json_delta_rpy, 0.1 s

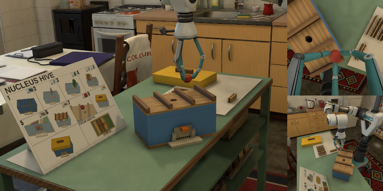R 481 93 195, 0 -1 -100, -20 -98 1, 30, tips 0 -20 200, 18 11 200, -19 11 199. Base. Camera -80 1395 631, 47 -82 -34, -87 -48 -5

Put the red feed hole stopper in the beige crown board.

{"arm": {"position": {"x": 1.3, "y": 22.3, "z": 0.2}, "grip": 0.09}}
